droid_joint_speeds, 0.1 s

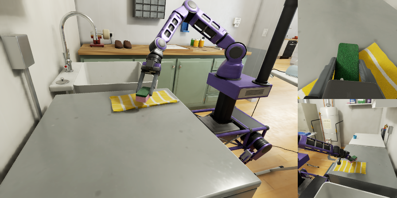R joints 37 54 59 103 -13 13 -50, 614 191 64, 40 63 -67, 84 -54 0, 45. Torso joints 73. Camera 769 762 319, -27 -86 -44, -96 27 5

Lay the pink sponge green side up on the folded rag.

[0.42, 0.08, 0.11, 0.19, -0.06, 0.07, -0.18, 0.47, 0.000]
